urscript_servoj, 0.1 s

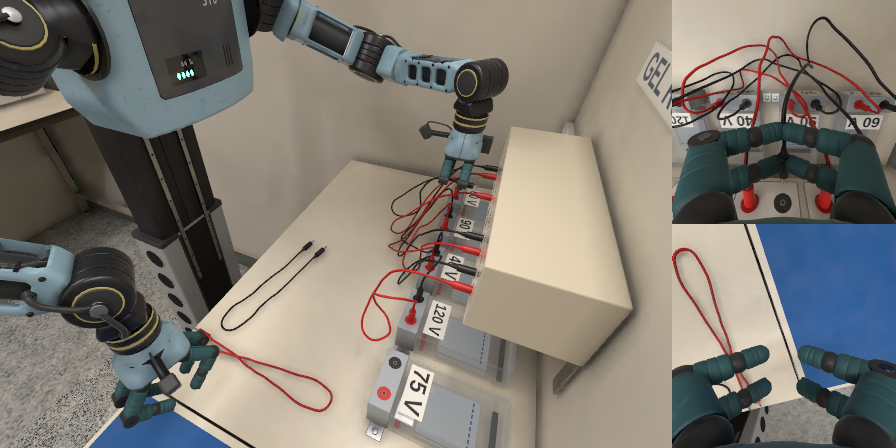R joints 27 92 -77 131 45 -49 165, 281 -343 86, 14 0 -99, -30 -95 -4, 23, tips 19 -20 109, 19 20 109, -19 20 109, -19 -20 109. L joints 55 35 -55 80 60 -97 -55, 539 219 186, -1 0 -100, -2 100 0, 0, tips 19 4 107, 19 -5 107, -19 -9 107, -19 9 107. Torso joints 884. Base. Camera 591 -441 580, -36 69 -63, 89 45 -2
servoj([0.4783, 1.6073, -1.3466, 2.2852, 0.7826, -0.8471, 2.8728]) # right
rq_move(202) # right
set_thumb([0.019, -0.020, 0.109]) # right
set_index([0.019, 0.020, 0.109]) # right
set_middle([-0.019, 0.020, 0.109]) # right
set_ring([-0.019, -0.020, 0.109]) # right
servoj([0.9600, 0.6041, -0.9666, 1.3896, 1.0503, -1.6867, -0.9516]) # left
rq_move(255) # left
set_thumb([0.019, 0.004, 0.107]) # left
set_index([0.019, -0.005, 0.107]) # left
set_middle([-0.019, -0.009, 0.107]) # left
set_ring([-0.019, 0.009, 0.107]) # left
set_torso([0.884])
set_base([0.000, 0.000, 0.0000])

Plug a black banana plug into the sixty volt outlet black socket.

servoj([0.4789, 1.6057, -1.3459, 2.2830, 0.7851, -0.8478, 2.8706]) # right
rq_move(201) # right
set_thumb([0.019, -0.021, 0.109]) # right
servoj([0.9590, 0.6047, -0.9682, 1.3920, 1.0468, -1.6832, -0.9528]) # left
set_thumb([0.019, -0.010, 0.094]) # left
set_index([0.019, 0.015, 0.085]) # left
set_middle([-0.019, 0.012, 0.086]) # left
set_ring([-0.019, -0.012, 0.085]) # left
